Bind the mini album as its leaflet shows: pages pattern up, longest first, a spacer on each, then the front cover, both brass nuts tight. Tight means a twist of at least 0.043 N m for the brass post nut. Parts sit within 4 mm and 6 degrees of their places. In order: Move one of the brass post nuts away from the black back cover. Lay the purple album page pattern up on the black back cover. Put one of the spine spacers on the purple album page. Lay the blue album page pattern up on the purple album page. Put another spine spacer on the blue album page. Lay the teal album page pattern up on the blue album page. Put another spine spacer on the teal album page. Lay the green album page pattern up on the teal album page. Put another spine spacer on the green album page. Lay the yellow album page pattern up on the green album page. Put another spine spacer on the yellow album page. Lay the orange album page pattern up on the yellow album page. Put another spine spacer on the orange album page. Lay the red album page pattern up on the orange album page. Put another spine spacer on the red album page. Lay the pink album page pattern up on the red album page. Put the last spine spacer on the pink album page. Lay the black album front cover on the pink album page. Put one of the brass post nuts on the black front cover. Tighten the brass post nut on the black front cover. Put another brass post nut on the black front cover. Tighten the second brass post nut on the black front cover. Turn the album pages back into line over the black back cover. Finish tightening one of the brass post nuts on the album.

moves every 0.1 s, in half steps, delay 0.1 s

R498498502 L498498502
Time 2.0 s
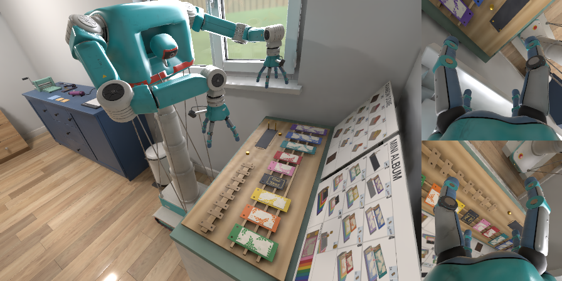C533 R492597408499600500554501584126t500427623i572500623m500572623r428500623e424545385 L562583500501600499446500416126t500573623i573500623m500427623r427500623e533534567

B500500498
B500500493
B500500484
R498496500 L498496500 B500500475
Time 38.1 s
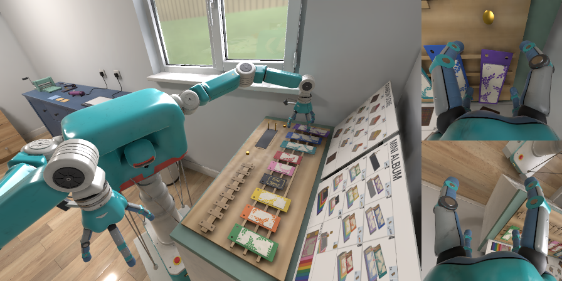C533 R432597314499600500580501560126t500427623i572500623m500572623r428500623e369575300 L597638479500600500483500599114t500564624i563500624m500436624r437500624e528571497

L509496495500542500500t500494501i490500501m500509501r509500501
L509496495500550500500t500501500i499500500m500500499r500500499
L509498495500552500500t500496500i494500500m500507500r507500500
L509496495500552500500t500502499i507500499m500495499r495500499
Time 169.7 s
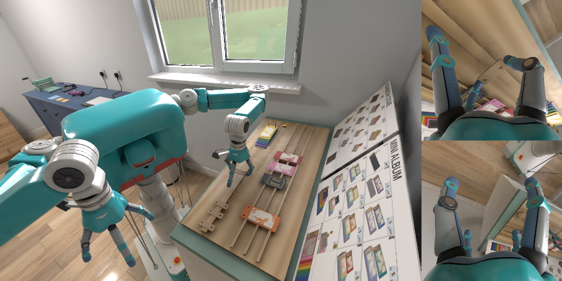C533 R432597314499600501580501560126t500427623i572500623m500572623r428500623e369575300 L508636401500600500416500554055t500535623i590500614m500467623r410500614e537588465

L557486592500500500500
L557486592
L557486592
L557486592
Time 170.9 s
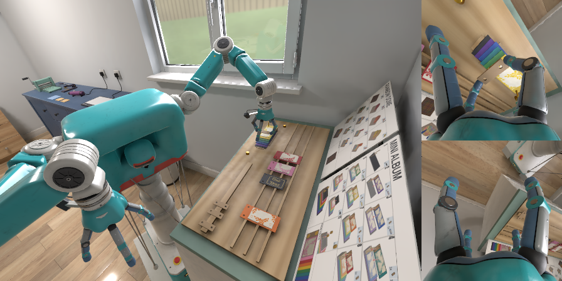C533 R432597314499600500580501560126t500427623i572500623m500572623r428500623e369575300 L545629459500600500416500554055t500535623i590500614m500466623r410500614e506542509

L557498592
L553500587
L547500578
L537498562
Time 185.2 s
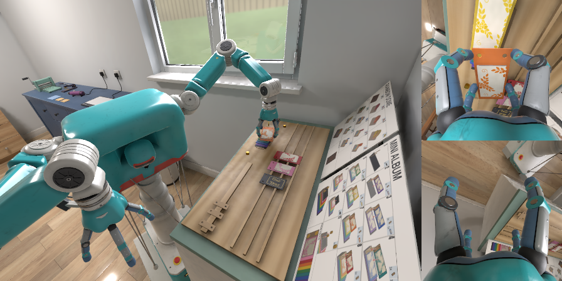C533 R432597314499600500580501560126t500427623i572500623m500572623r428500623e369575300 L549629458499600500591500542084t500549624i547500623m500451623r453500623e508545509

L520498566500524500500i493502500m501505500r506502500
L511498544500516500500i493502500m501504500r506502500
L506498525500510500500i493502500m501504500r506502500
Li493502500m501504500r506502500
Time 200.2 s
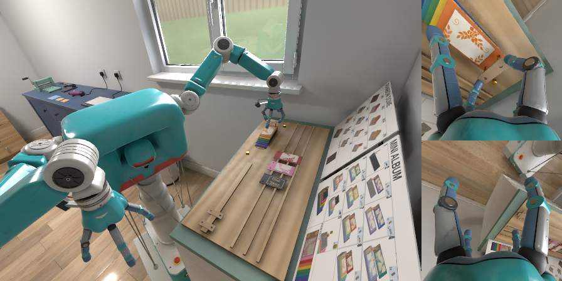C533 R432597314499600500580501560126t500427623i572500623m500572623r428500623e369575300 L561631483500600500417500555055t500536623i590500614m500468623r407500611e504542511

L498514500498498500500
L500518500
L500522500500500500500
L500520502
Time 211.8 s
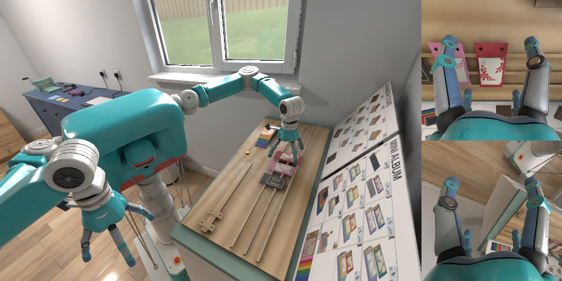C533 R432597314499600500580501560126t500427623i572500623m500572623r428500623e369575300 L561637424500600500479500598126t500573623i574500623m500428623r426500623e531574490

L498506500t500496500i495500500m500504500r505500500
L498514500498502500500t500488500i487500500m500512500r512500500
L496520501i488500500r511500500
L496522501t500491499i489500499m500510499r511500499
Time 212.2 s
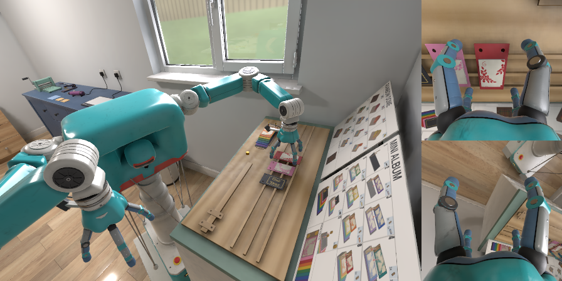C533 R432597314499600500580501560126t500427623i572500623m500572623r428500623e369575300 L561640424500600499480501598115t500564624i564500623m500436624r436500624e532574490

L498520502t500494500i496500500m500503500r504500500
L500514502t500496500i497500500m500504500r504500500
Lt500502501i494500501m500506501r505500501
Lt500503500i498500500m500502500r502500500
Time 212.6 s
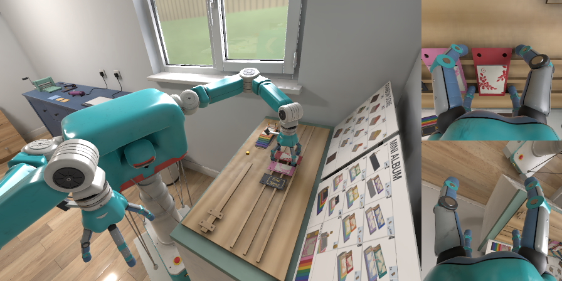C533 R432597314499600500580501560126t500427623i572500623m500572623r428500623e369575300 L560644424500600499480501598101t500557624i557500623m500443624r443500623e532576490

Lt500501500i498500500m500501500r501500500
Lt500494500i493500500m500506500r507500500
Lt500493500i497500500m500503500r503500500
Lt500488500i496500500m500509500r504500500
Lt500491499i496500499m500503499r504500499
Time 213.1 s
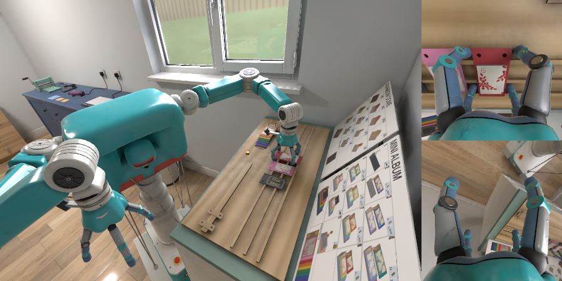C533 R432597314499600500580501560126t500427623i572500623m500572623r428500623e369575300 L560644424500600499480501598093t500555624i551500623m500448624r448500624e532576490

Lt500499499m500503499
Lt500506500i501500500m500499500r499500500
Lt500501500i495500500m500506500r504500500
Lt500497500i492500500m500508500r507500500
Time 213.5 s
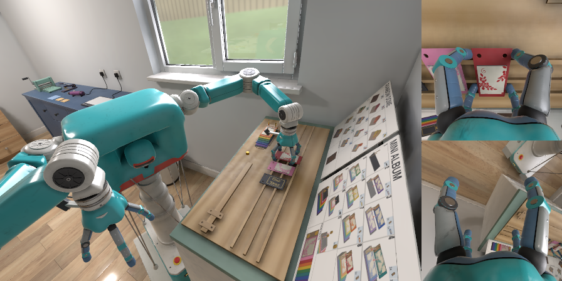C533 R432597314499600500580501560126t500427623i572500623m500572623r428500623e369575300 L561644424500600499480501598086t500551623i549500623m500451623r450500623e532576490

Lt500494500i491500500m500509500r509500500
Lr509500500
Lm500508499
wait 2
L498488502
L498476502500502500500
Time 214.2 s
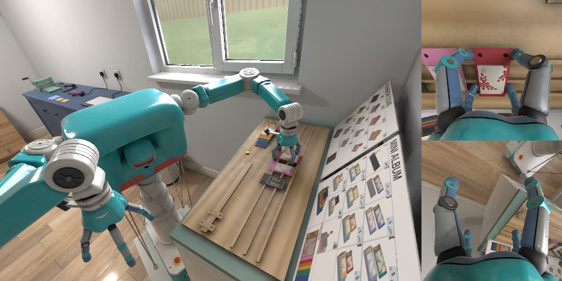C533 R432597314499600500580501560126t500427623i572500623m500572623r428500623e369575300 L561644424500600499480501598083t500550623i546500623m500454623r452500623e532576490

L499468508500508500500
L498468516502516500500
L494466527502530500500
L492462539500542500500
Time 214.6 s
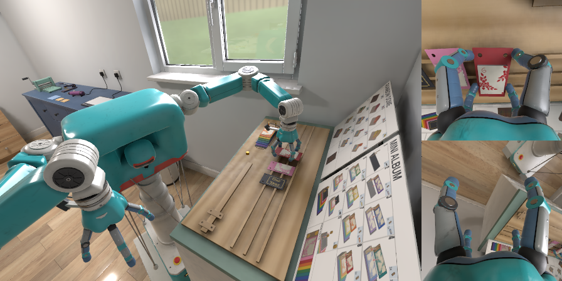C533 R432597314499600500580501560126t500427623i572500623m500572623r428500623e369575300 L560638425500600500486500599083t500550623i546500623m500454623r452500623e531573491

L492462551500552500500
L491466557500556500500
L491474561500558502500
L490482565500558502500
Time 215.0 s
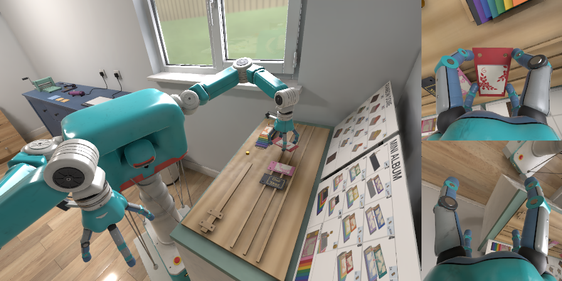C533 R432597314499600500580501560126t500427623i572500623m500572623r428500623e369575300 L559631435500600500522500598083t500550623i546500623m500454623r452500623e525564499

L489490569500558500500
L489496569500558500500
L489498571500560500500e458458526
L489498571500560502500
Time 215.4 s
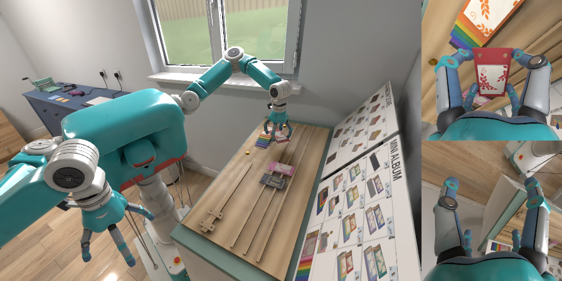C533 R432597314499600500580501560126t500427623i572500623m500572623r428500623e369575300 L557629450500600500560500580083t500550623i546500623m500454623r452500623e516552505

L489498569500558502500
L489500569500558500500
L490498563500552500500
L491496555500546500500
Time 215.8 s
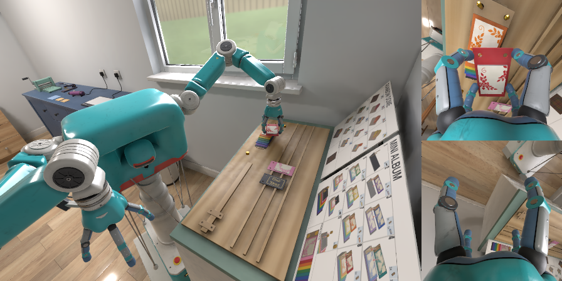C533 R432597314499600500580501560126t500427623i572500623m500572623r428500623e369575300 L555630464500600500588500547083t500550623i546500623m500454623r452500623e508545510

L494498538500532500500
L496498524500520500500
L498498510500510500500
hold
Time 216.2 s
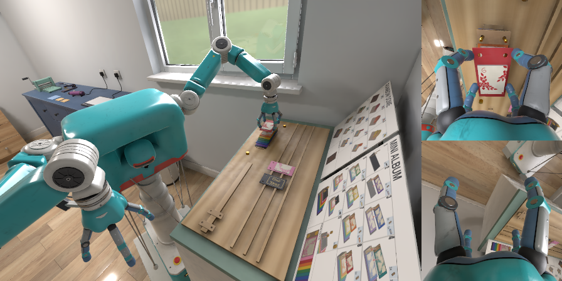C533 R432597314499600500580501560126t500427623i572500623m500572623r428500623e369575300 L554630473500600500597500523083t500550623i546500623m500454623r452500623e503542512

Lm499507500
L498498502
hold
Lm499507500
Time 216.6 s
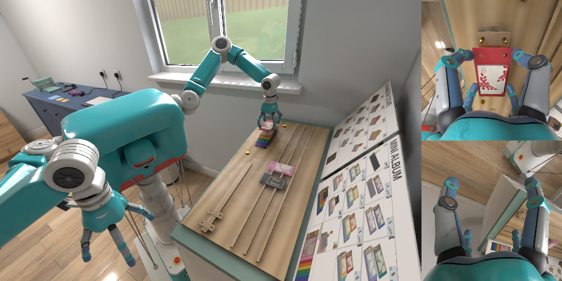C533 R432597314499600500580501560126t500427623i572500623m500572623r428500623e369575300 L553630473500600500598500522083t500550623i546500623m500453623r452500623e503542512

Lm499508500
Lm499508500
Lm499508500
Lm499507500
L502498502m499507500
L505498507m499508500
L508500513m499508499
L510504516m499508499
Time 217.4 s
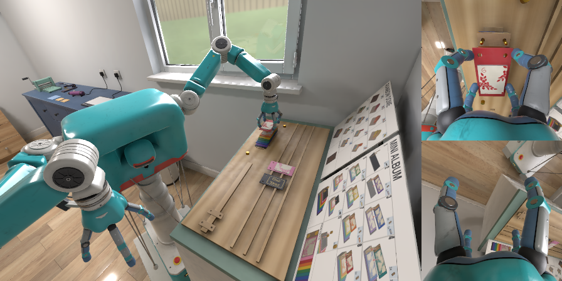C533 R432597314499600500580501560126t500427623i572500623m500572623r428500623e369575300 L554630474500600500598500522083t500550623i546500623m500453624r452500623e503542512

L510508514m499507499
L505512509m499507500
L501512504m498507500
L500516502m498507500
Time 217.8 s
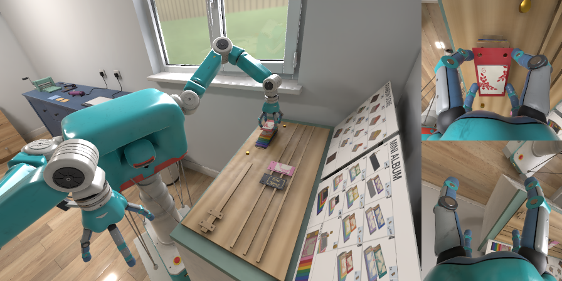C533 R432597314499600500580501560126t500427623i572500623m500572623r428500623e369575300 L556632476500600500598500522083t500550623i546500623m500453623r452500623e504543512

L500520500m498508500
L498520500m498508500
L500518502m498508500
L500510502m498507499
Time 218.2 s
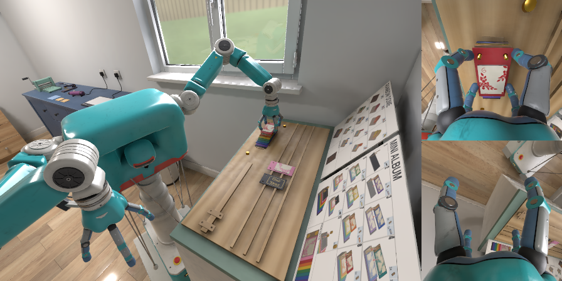C533 R432597314499600500580501560126t500427623i572500623m500572623r428500623e369575300 L556637476500600500598500522083t500550623i546500623m500453624r452500623e505544511

Lm498507499
Lm498508499
Li495500500m498507500
Lt500497500i496500500m499506500r506500500
Lt500499500i499500500m500502500r502500500
Lt500501500i501500500m500499500r499500500
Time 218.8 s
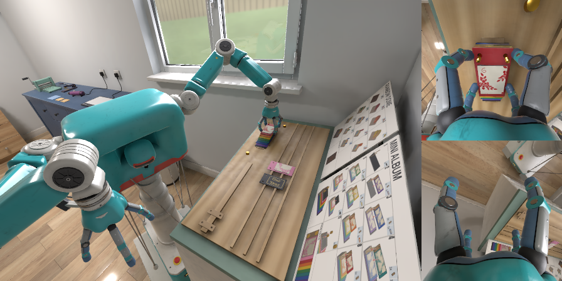C533 R432597314499600500580501560126t500427623i572500623m500572623r428500623e369575300 L556638476500600500598500522084t500550623i547500623m500453623r451500623e506545511

Lt500502500i502500500m500498500r498500500
Lt500504500i503500500m500497500r497500500
Lt500505500i504500500m500496500r496500500
hold
Lt500501500i505500500m500496500
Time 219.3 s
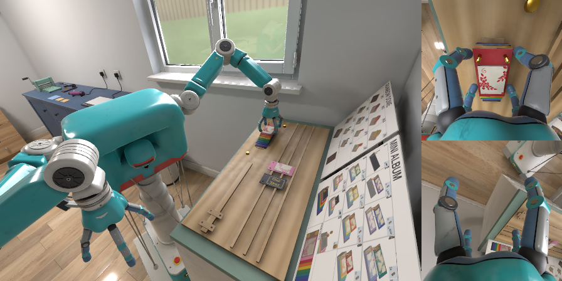C533 R432597314499600500580501560126t500427623i572500623m500572623r428500623e369575300 L556638476500600500598500522092t500555623i550500623m500449624r447500623e506545511

Lt500499500
hold
Li501500500
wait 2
L498486500t500507500i508500500m500492500r492500500
L498474500
L496462497
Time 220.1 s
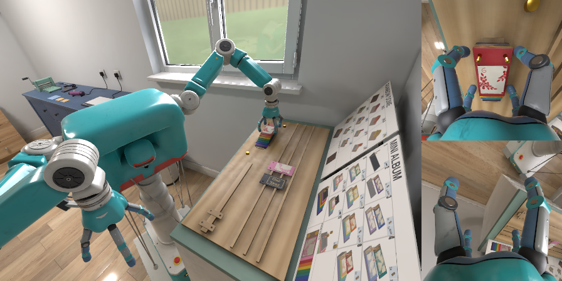C533 R432597314499600500580501560126t500427623i572500623m500572623r428500623e369575300 L556637476500600500598500522098t500556623i555500623m500444624r444500623e506544511

L495456493500498500500
L485464477500488500500
L474480462500476500500
L462492442500464500500
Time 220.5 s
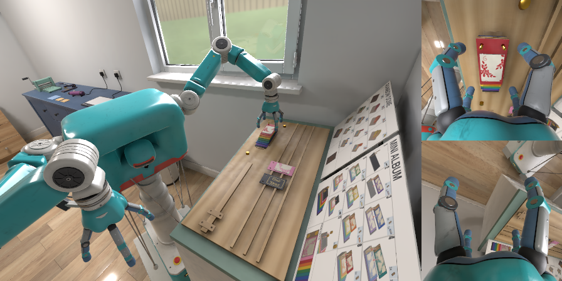C533 R432597314499600500580501560126t500427623i572500623m500572623r428500623e369575300 L554630474500600500597500526109t500561623i561500623m500439624r439500623e503542512

L451498422500454500500
L447500413500450500500
L445500413500450500500
L443502412500450500500
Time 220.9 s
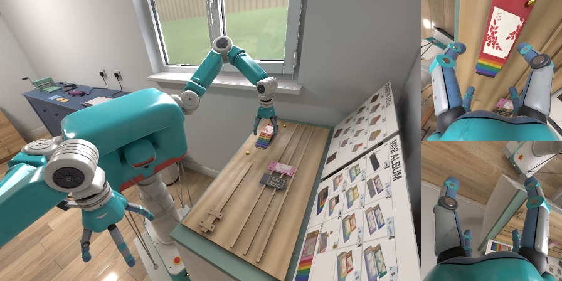C533 R432597314499600500580501560126t500427623i572500623m500572623r428500623e369575300 L545629459500600500584500554109t500561623i561500623m500439624r439500623e505542510

L443504412500448500500
L443506410500448500500
L445506411498448500500
L445506413498448500500
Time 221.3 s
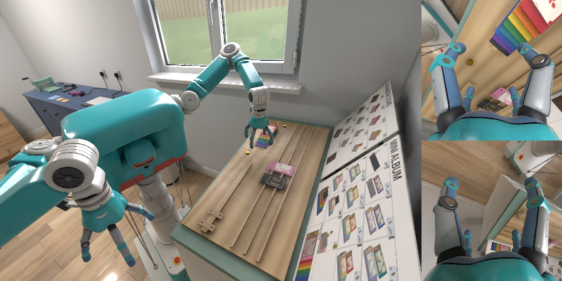C533 R432597314499600500580501560126t500427623i572500623m500572623r428500623e369575300 L532630440500600501559499581109t500561623i561500623m500439624r439500623e516551505

L443506412500448500500
L445506413500450500500e563596417
L445506413500450500500e553582405
L443506410500448500500
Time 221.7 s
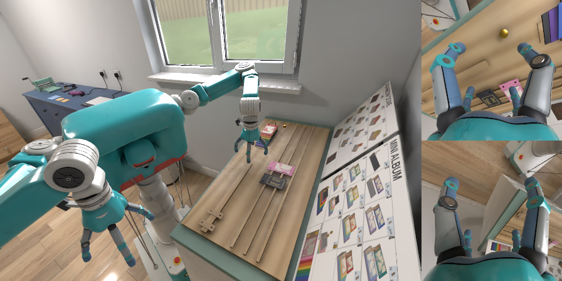C533 R432597314499600500580501560126t500427623i572500623m500572623r428500623e369575300 L521632421500600500525500597109t500561623i561500623m500439624r439500623e530571492

L443506412500448500500
L443506412500448500500
L443506412500450500500
L443506412500450498500
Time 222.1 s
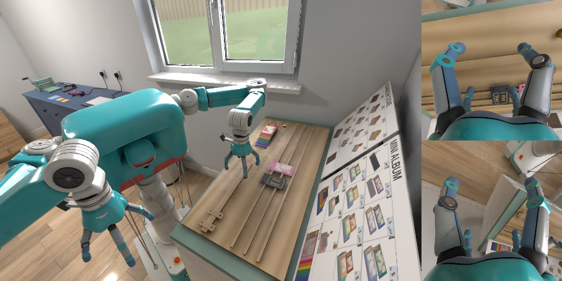C533 R432597314499600500580501560126t500427623i572500623m500572623r428500623e369575300 L509633402500600501488499599109t500561623i561500623m500439624r439500623e537585468

L444506415500448498500
L444506415498448500500
L444504415498450500500
L444504415500450498500
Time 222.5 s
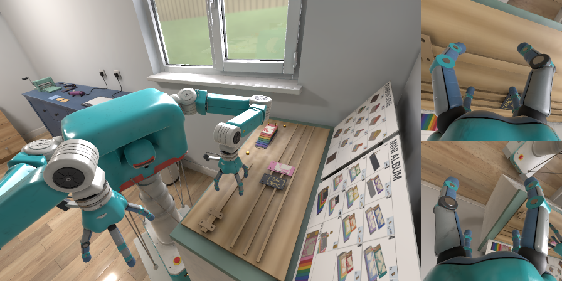C533 R432597314499600500580501560126t500427623i572500623m500572623r428500623e369575300 L497635382500600501452499588109t500561623i561500623m500439624r439500623e535593443

L444506415500450498500
L451504424498456500500e465486422
L459502439498464500500e471478439
L472500457498474500500e476490458
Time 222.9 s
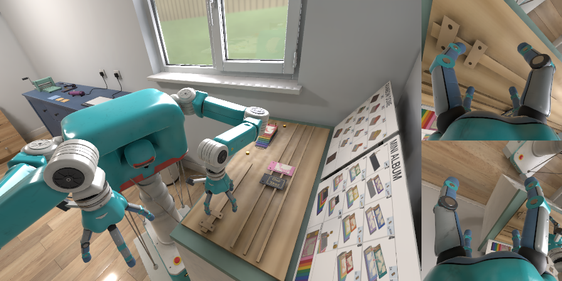C533 R432597314499600500580501560126t500427623i572500623m500572623r428500623e369575300 L485637364500600501424499565109t500561623i561500623m500439624r439500623e527594422

L482500475498484500500
L492498489
hold
hold
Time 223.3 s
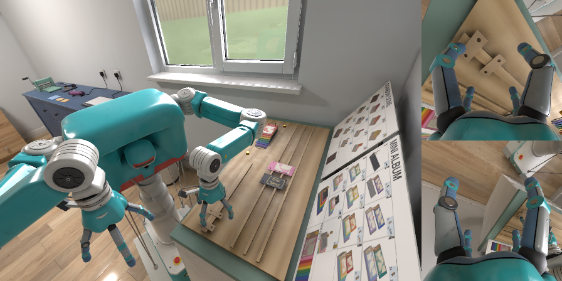C533 R432597314499600500580501560126t500427623i572500623m500572623r428500623e369575300 L481637358500600500416500554109t500561623i561500623m500439624r439500623e523593416

hold
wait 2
Lt500502500i506500499m500498500r494500499
Lt500506500i516500496m500494500r484500496
Lt500509500i527500491m500491500r473500491
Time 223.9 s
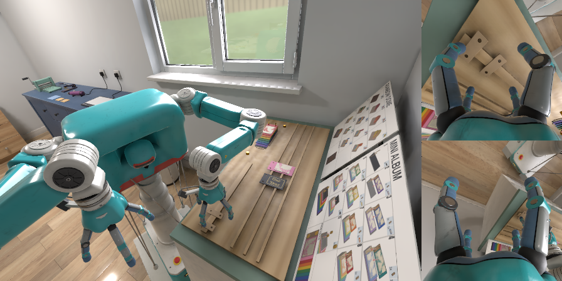C533 R432597314499600500580501560126t500427623i572500623m500572623r428500623e369575300 L481637357500600500416500555110t500562623i563500623m500438624r437500623e523593416

Lt500509500i526500488m500491500r474500488
hold
Li510500492r493500494
Lr497500498
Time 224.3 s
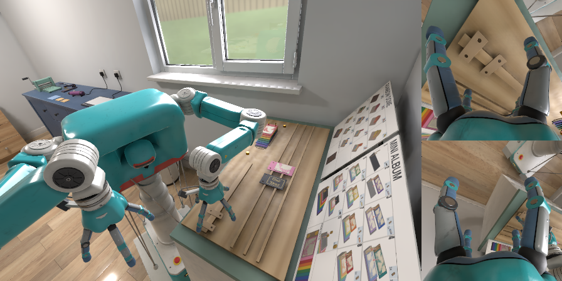C533 R432597314499600500580501560126t500427623i572500623m500572623r428500623e369575300 L481637357500600500416500555126t500572623i591500613m500427623r409500613e523593416

hold
L500498502t500496500i501500499m500505500r495500495
L500504502t500488500m500512500
L499512504m500511499r497500497
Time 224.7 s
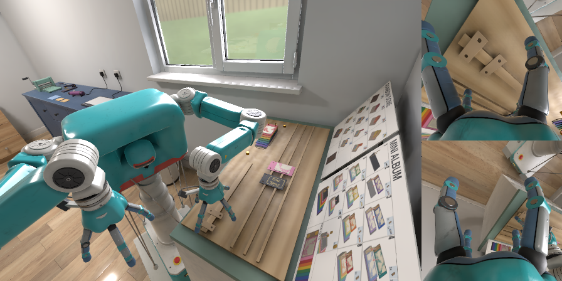C533 R432597314499600500580501560126t500427623i572500623m500572623r428500623e369575300 L481637357500600500416500555126t500572624i596500608m500428624r407500611e523593416

L499518504t500490499m500509499
L500518502t500493499m500510499
L500516502t500494500m500511500
L500512502t500495500m500512500
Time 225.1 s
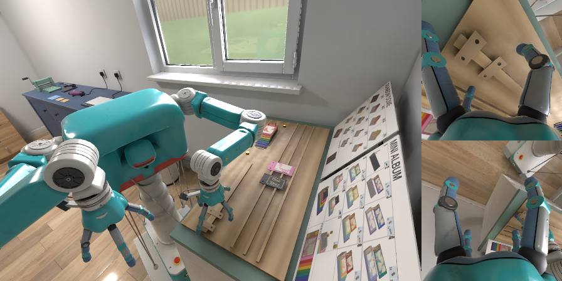C533 R432597314499600500580501560126t500427623i572500623m500572623r428500623e369575300 L481641358500600500416500554102t500558623i596500608m500442623r404500608e523595417

Lt500494500m500511500
Lt500493500m500505500
Lt500492500m500504500
Lt500492500
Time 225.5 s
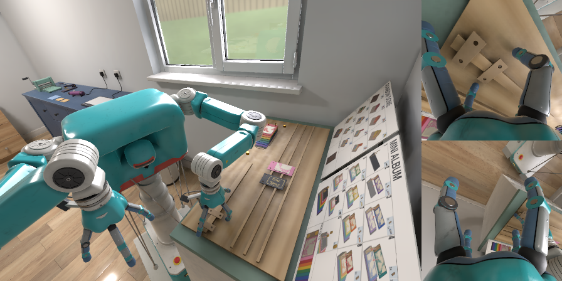C533 R432597314499600500580501560126t500427623i572500623m500572623r428500623e369575300 L481643358500600500416500555082t500551623i596500608m500455623r404500608e523596417

Lt500502500i499500502m500505499r501500502
Lt500501500i501500500m500505500r499500500
Lt500492500m500511500
Lt500488500m500505500
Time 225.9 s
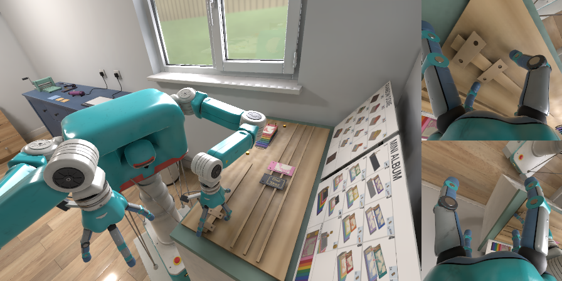C533 R432597314499600500580501560126t500427623i572500623m500572623r428500623e369575300 L481643358500600500416500555075t500547623i596500609m500459623r404500608e523596417

Lt500488500m500505500
Lt500499500m500503500
Lt500499499i497500502m500506499r502500502
Li496500503m500506499r503500503
